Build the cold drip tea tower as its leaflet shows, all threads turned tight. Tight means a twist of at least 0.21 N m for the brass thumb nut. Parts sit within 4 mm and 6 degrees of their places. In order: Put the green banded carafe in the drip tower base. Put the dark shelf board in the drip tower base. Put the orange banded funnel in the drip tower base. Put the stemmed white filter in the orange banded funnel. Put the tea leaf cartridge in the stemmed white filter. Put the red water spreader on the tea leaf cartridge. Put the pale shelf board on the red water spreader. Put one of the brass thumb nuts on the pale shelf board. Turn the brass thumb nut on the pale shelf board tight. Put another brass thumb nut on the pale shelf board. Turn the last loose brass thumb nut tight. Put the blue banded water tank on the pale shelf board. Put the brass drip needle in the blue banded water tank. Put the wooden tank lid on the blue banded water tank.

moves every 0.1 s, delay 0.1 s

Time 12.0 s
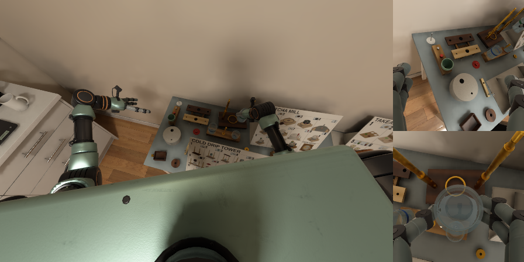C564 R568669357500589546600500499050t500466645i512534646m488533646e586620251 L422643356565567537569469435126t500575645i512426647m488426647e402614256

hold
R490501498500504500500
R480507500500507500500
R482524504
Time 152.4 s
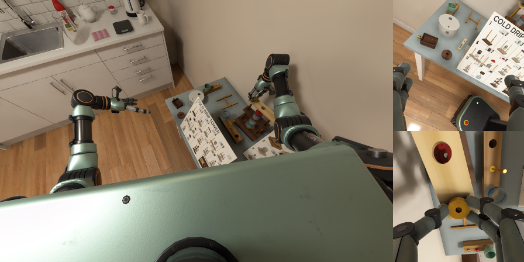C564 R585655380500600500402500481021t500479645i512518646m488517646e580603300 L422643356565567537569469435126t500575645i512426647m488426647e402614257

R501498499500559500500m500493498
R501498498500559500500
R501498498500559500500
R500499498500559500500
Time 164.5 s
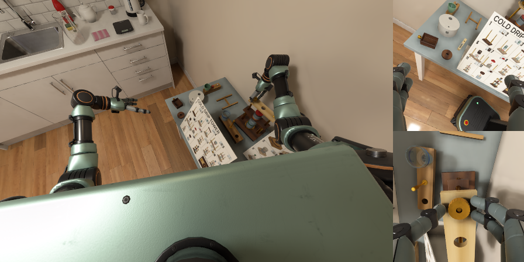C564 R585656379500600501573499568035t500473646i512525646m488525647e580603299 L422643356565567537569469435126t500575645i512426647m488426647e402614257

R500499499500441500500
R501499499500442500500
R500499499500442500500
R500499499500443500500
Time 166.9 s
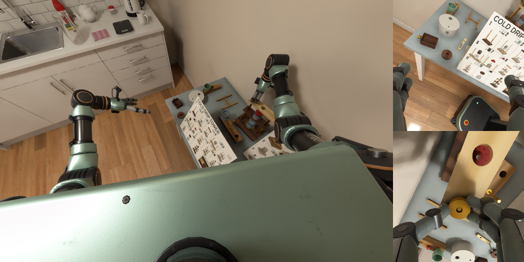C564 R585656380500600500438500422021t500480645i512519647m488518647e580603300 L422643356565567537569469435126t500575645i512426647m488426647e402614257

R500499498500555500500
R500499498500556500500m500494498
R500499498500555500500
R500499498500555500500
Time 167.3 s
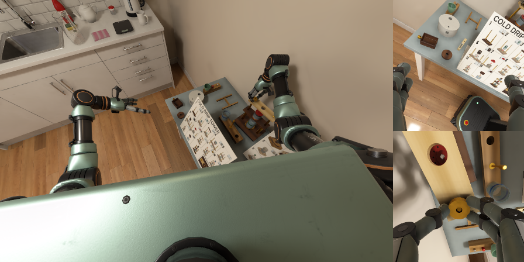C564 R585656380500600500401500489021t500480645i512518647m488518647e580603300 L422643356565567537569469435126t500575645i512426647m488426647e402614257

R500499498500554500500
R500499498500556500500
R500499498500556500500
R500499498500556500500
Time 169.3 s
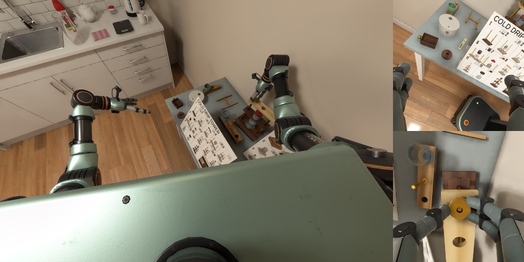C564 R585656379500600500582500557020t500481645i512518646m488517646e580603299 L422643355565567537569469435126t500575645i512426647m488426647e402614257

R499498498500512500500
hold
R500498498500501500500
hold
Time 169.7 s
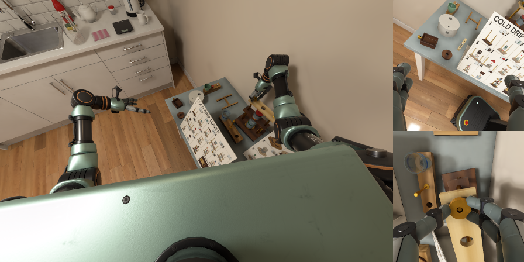C564 R584656379500600499588500548019t500481645i512518646m488517646e580603299 L422643355565567537569469435126t500575645i512426647m488426647e402614257

R500498498500501500500
R500498498501508500500
R500498498501516500500
R499498498500520500500
R499499498500519500500
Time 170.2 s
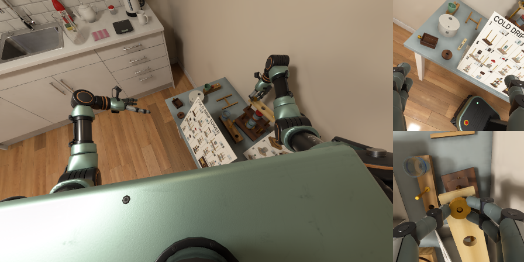C564 R584656379500600500594500535019t500481645i512518646m488517646e580603299 L422643355565567537569469435126t500575645i512426647m488426647e402614256

R499498498500512500500
R500498498500505500500
hold
hold
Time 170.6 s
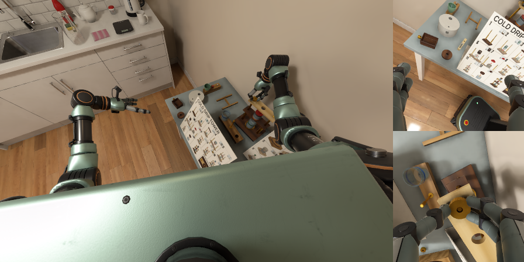C564 R584656379500600500598500521019t500481645i512518646m488517646e580603299 L422643355565567537569469435126t500575645i512426647m488426647e402614256

R500498498500508500500
R499498498500516500500
R499498498500519500500
R499498498500518500500
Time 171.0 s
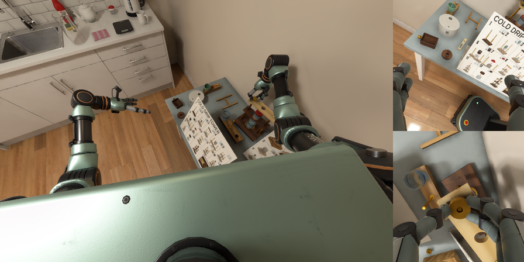C564 R584656379500600500600500510019t500481645i512518646m488517646e580603299 L422643355565567537569469435126t500575645i512426647m488426647e402614256

R499498498500513500500
hold
hold
hold
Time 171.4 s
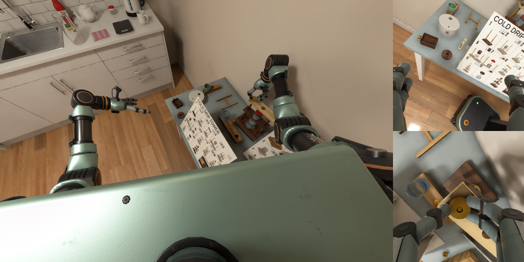C564 R584656379500600500600500492019t500481645i512518646m488517646e580603299 L422643355565567537569469435126t500575645i512426647m488426647e402614256

R500498498500507500500
R499498498500514500500
R499498498500518500500
R499498498501517500500
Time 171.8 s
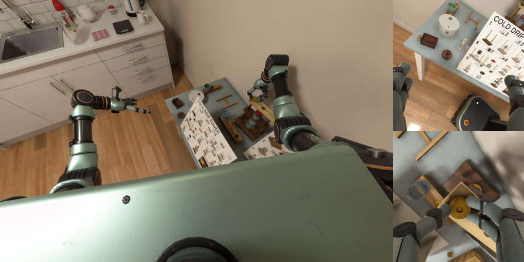C564 R584656379500600500599500483019t500481645i512518646m488517646e580603299 L422643355565567537569469435126t500575645i512426647m488426647e402614256

R499498498501511500500
R499498498500505500500
hold
hold
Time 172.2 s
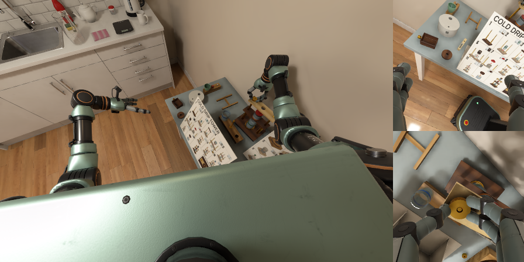C564 R584656379500600500594500467019t500481645i512518646m488517646e580603299 L422643355565567537569469435126t500575645i512426647m488426647e402614256

R499498498500508500500
R499498498500516500500
R499498498500521500500
R499498498500520500500
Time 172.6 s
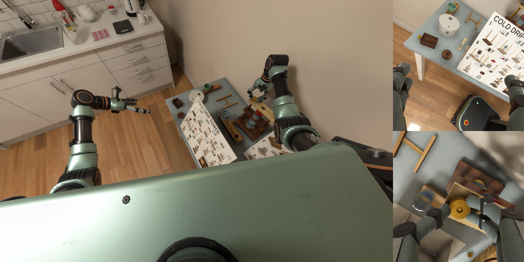C564 R584656379500600500589500454019t500481645i512518646m488517646e579603299 L422643355565567537569469435126t500575645i512426647m488426647e402614256

R499498498500513500500
hold
hold
R499498498501509500500
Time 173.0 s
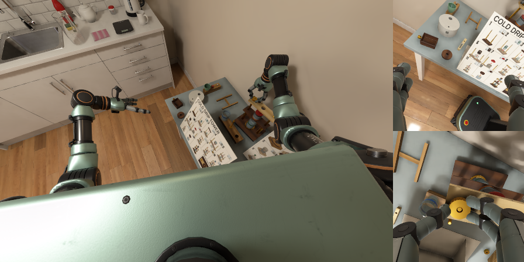C564 R584656379500600500581500441019t500481645i512518646m488517646e579603299 L422643355565567537569469435126t500575645i512426647m488426647e402614256

R499498499501517500500
R499498499500521500500
R499498499500521500500
R499498499500514500500
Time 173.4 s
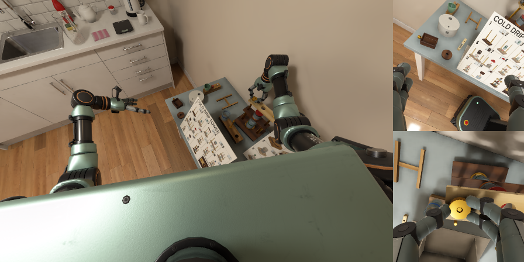C564 R584656380500600500566500425019t500481645i512518646m488518646e579603300 L422643355565567537569469435126t500575645i512426647m488426647e402614257

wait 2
Rt500518492i500485494m500485494
Rt500506498i500495499m500495499
Rt500499500i500501500m500501500
Rt500498500i500502500m500502500
R499499498t500497500i500503500m500503500
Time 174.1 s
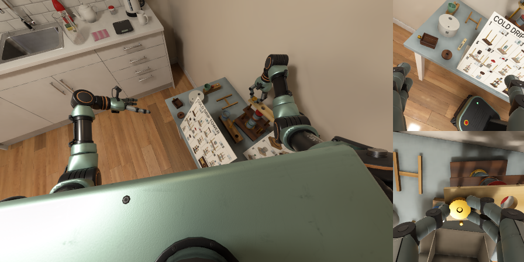C564 R584656380500600500560500420022t500480645i512519647m488519647e579603300 L422643355565567537569469435126t500575645i512426647m488426647e402614257

Rt500496500i500504500m500503500
Rt500492500i500508500m500507500
Rt500494500i500508500
Ri500504500
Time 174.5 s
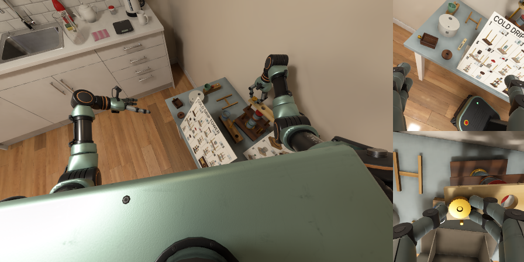C564 R584656380500600500560500420035t500473645i512526647m488525647e579603300 L422643356565567537569469435126t500575645i512426647m488426647e402614257

hold
hold
hold
R500489499
R501479498t500498500i500501500m500502500
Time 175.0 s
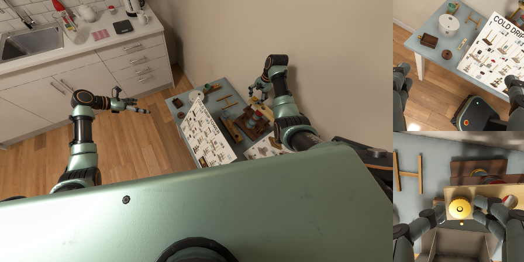C564 R584656380500600500560500420040t500471645i512528647m488528647e579603300 L422643356565567537569469435126t500575645i512426647m488426647e402614257

R503471495501497500500
R506471489501492499500t500498500
R512476480502483497500i500501500
R517483471503474495500
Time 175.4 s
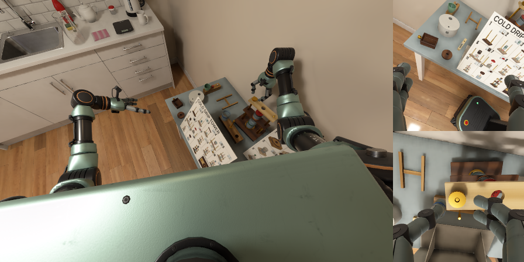C564 R585646378501600501563500423043t500470645i512529647m488529647e583602299 L422643355565567537569469435126t500575645i512426647m488426647e402614257

R518487467502468494500
R515487469500467493500
R512487471499467493500
R511487471499467493500
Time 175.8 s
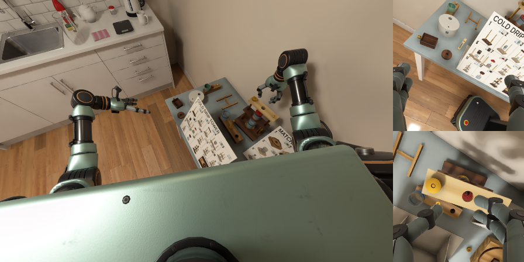C564 R592640367508600506589496455044t500469645i512530647m488529647e594604287 L422643356565567537569469435126t500575645i512426647m488426647e402614257

R510487472499467493500
R509488474499467493500
R507488476498467493500
R506489479497467493500
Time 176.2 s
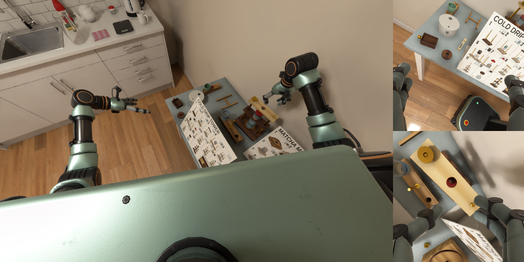C564 R596635356515598510599485500044t500469645i512530647m488529647e608600276 L422643356565567537569469435126t500575645i512426647m488426647e402614257

R503490484495467492500
R500490487494467492500
R498491490494467493500
R498491491494468493500
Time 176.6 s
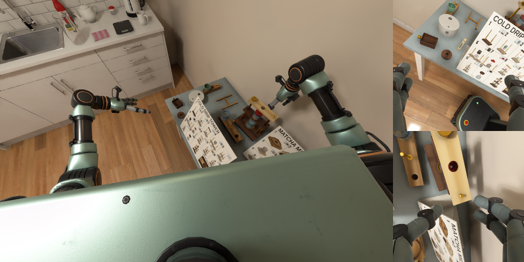C564 R597631349520597513586476546044t500469645i512530647m488529647e615593270 L422643356565567537569469435126t500575645i512426647m488426647e402614258

R498492491494471493500
R499492491495474494500
R499494493496479495500
R500496494497485496500
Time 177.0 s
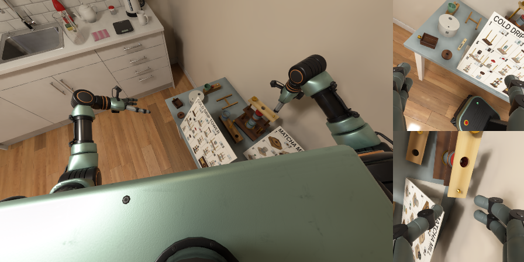C564 R597628346524596515556474579044t500469645i512530647m488529647e618590269 L422643356565567537569469435126t500575645i512426647m488426647e402614257

R499497497498492498500
R500498498
hold
hold
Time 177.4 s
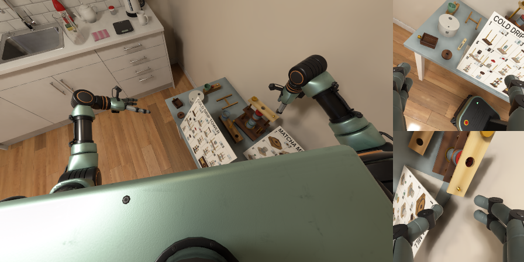C564 R597627345525596515543475587044t500469645i512530647m488529647e619589268 L422643356565567537569469435126t500575645i512426647m488426647e402614257

B499501500
B495506500
B486516501
B476528501
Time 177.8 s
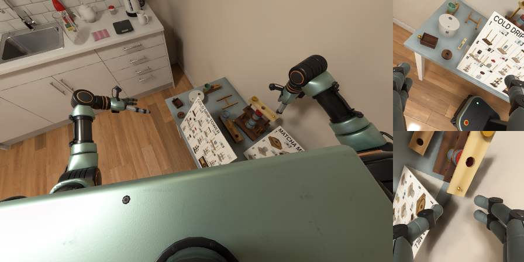C564 R597628345525596515544475587044t500469645i512530647m488529647e619589267 L421643356565567537569469435126t500575645i512426647m488426647e402614257

B468539502
B462545502
B461546502
B461545502
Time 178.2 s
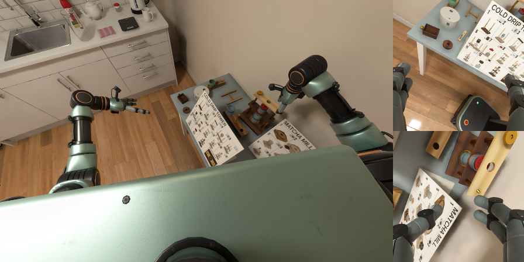C564 R596627344525596515544475587044t500469645i512530647m488529647e619588267 L421643355565567537569469435126t500575645i512426647m488426647e401614256

B466541502
B472534502
B482522501
hold
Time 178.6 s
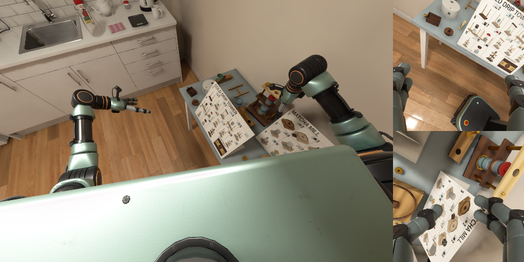C564 R597627346525596515544475586044t500469645i512530647m488529647e620590270 L422643357565566537569469434126t500575645i512426647m488426647e403614259

hold
hold
hold
hold
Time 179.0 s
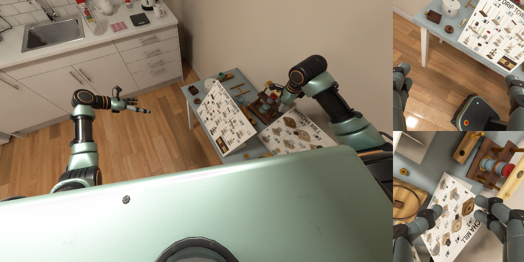C564 R597627346525596515544475587044t500469645i512530647m488529647e619589268 L422643356565567537569469435126t500575645i512426647m488426647e403614258

hold
hold
hold
hold
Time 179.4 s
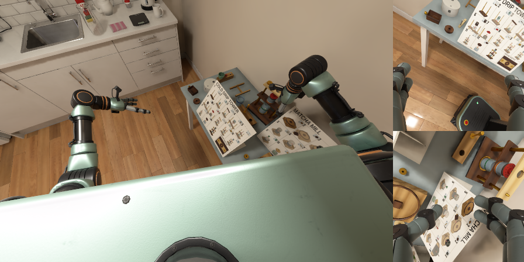C564 R597627345525596515544475587044t500469645i512530647m488529647e620589268 L422643356565567537569469435126t500575645i512426647m488426647e402614257

hold
hold
R503511494499496499500
R506524489499491499500
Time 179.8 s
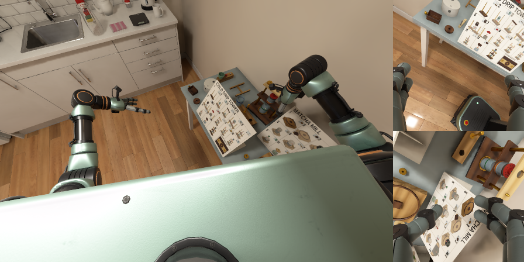C564 R597628345525596515543475587044t500469645i512530647m488529647e619589267 L422643356565567537569469435126t500575645i512426647m488426647e402614257

R510537485498487498500
R512543483498485498500
R513548480497484498500
R512548477497482498500
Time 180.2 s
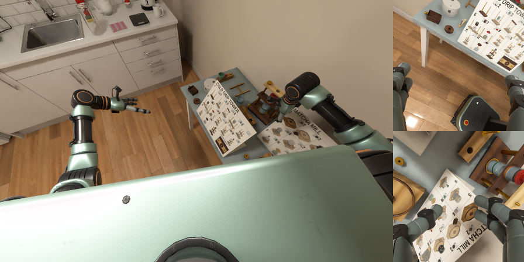C564 R601642341525596516528477593044t500469645i512530647m488529647e623586261 L422643356565567537569469435126t500575645i512426647m488426647e402614257

R510547471496479497500
R508543466496476497500
R506540461496474496500
R503537457496473496500
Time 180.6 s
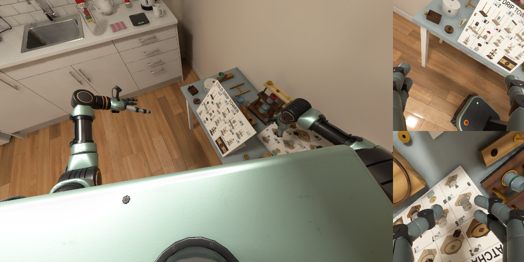C564 R605661330524595518500482598044t500469645i512530647m488529647e625583251 L422643356565567537569469435126t500575645i512426647m488426647e402614257

R495529456495471496500
R488519459495468495500
R481510464495467494500
R476503469495466494500
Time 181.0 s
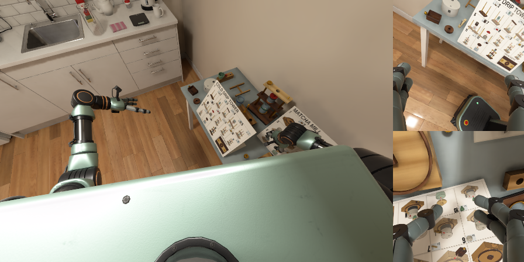C564 R602674311521595522452491587044t500469645i512530647m488529647e626579239 L422643356565567537569469435126t500575645i512426647m488426647e402614258

R474497477495467494500
R474495483495467493500
R476496490495467493500
R479499494495467493500
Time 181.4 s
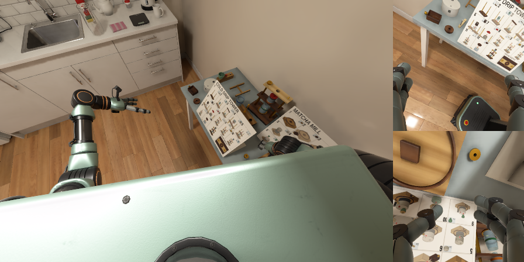C564 R593674303519595525421500561044t500469645i512530647m488529647e624582232 L422643356565567537569469435126t500575645i512426647m488426647e402614258

R482503499496467493500
R485508502496467493500
R489516503495468493500
R491525503494471495500
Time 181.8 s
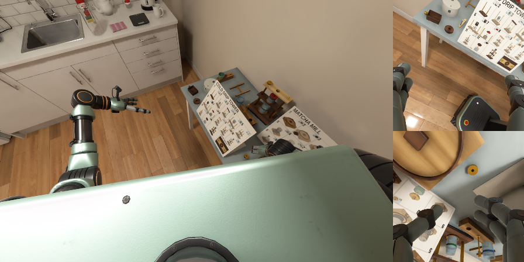C564 R586675303517595527402512517044t500469645i512530647m488529647e615592224 L422643356565567537569469435126t500575645i512426647m488426647e402614258

R495539502490481501500
R498548502485492506500
R499550502484498508500
R500545502486500508500
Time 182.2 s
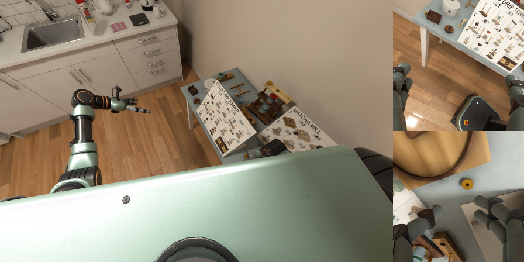C564 R583693304508599514401510487044t500469645i512530647m488529647e599609226 L422643356565567537569469435126t500575645i512426647m488426647e403614258

R501534500490500506500
R501525499493500504500
R500513498496500502500
hold
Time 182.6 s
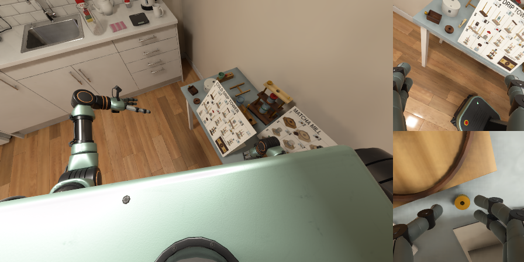C564 R583706304501600501401501486044t500469645i512530647m488529647e594614232 L422643356565567537569469435126t500575645i512426647m488426647e402614257

R500499499
hold
hold
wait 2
R500499500
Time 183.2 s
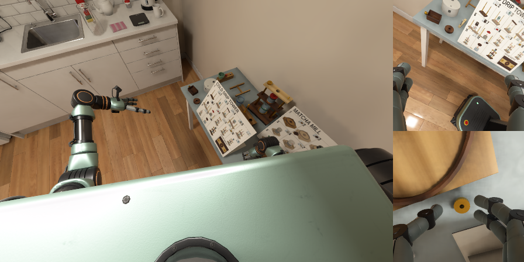C564 R583707304500600500401500487044t500469645i512530647m488529647e593615233 L422643356565567537569469435126t500575645i512426647m488426647e402614258

hold
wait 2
R496503505
R493508511t500503500i500497500m500497500
R494515509t500505499i500496499m500496499
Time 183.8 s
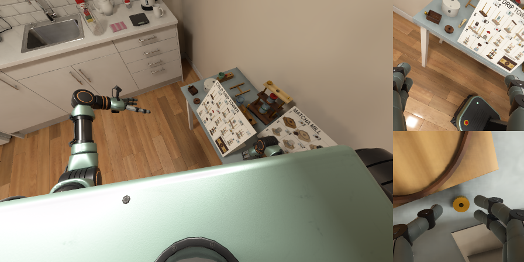C564 R582708306500600500401500487044t500469645i512530647m488529647e592615234 L422643356565567537569469435126t500575645i512426647m488426647e402614258

R498520503t500503500i500497500m500497500
R500520500t500505499i500495499m500495499
R500514499500500501500t500500501i500499500m500500501
R500507499i500501500m500501500
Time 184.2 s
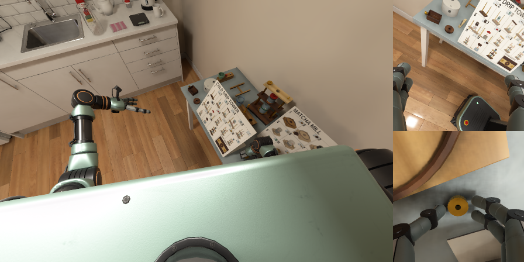C564 R581716308500600500401500487034t500474645i512525646m488525646e587619238 L422643356565567537569469435126t500575645i512426647m488426647e403614258

hold
Rt500499500
hold
Rt500505499i500496500m500496500
Rt500506500m500495500
Ri500495500m500495500
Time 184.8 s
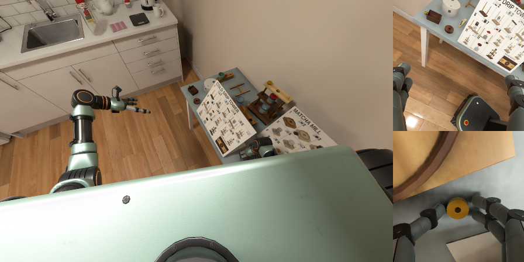C564 R581717308499600500401499487033t500475645i512525646m488525647e586619238 L422643356565567537569469435126t500575645i512426647m488426647e402614258

Rt500505500i500496500m500495500
Rt500505500i500496500m500495500
Rt500501500i500496500m500495500
Rt500501500i500499500m500499500
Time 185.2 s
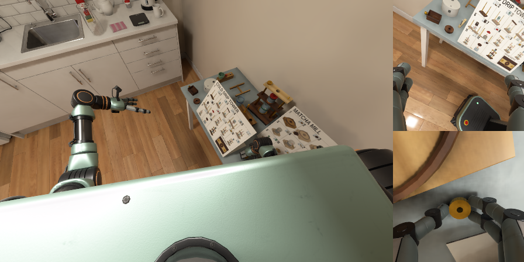C564 R581717308499600500401499487024t500479646i512521647m488520647e586619239 L422643356565567537569469435126t500575645i512426647m488426647e402614258

Rt500506498i500497499m500497499
Rt500511496i500494498m500495498
Rt500513495i500492497m500492497
Rt500511496
Rt500511496i500491497m500492497
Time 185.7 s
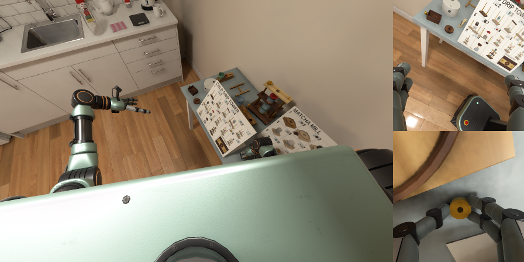C564 R581717308499600500401499487022t500481645i512520647m488519647e586619238 L422643356565567537569469435126t500575645i512426647m488426647e402614258

hold
hold
R500490499
R501481499
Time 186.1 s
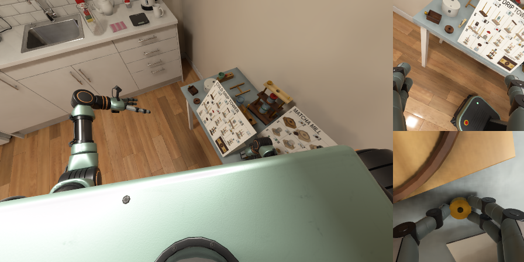C564 R581717308499600500401499487022t500481645i512520646m488519646e586619239 L422643356565567537569469435126t500575645i512426647m488426647e402614258

R501472499502500499500
R500467499504500498500
R500460498507500496500
R500454498511500494500
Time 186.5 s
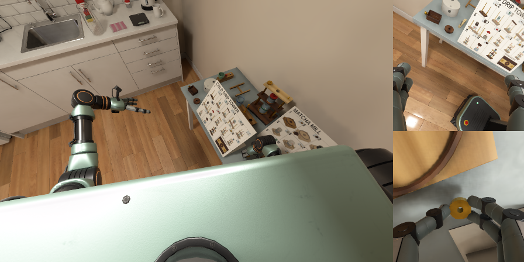C564 R581705308501600504401502487021t500481645i512520646m488519646e593614232 L422643356565567537569469435126t500575645i512426647m488426647e402614258

R499450497514500493500
R500449498514500493500
R509452501512500493500
R521458506508499492500
